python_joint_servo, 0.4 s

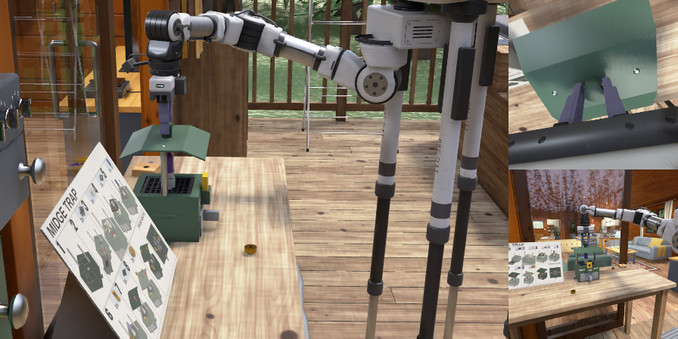R joints 33 107 -84 82 -75 98 -110, 797 98 1049, 0 -1 -100, -33 -94 1, 28. Torso joints 627. Base. Camera 1023 1637 1504, -25 -91 -34, -96 27 1
arm.servo_j([0.570, 1.860, -1.468, 1.432, -1.302, 1.713, -1.912])
arm.gripper.move(0.028)
torso.move(0.627)
base.move(0.000, 0.000, 0.000)

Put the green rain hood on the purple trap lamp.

arm.servo_j([0.574, 1.850, -1.474, 1.443, -1.309, 1.701, -1.908])
arm.gripper.move(0.050)
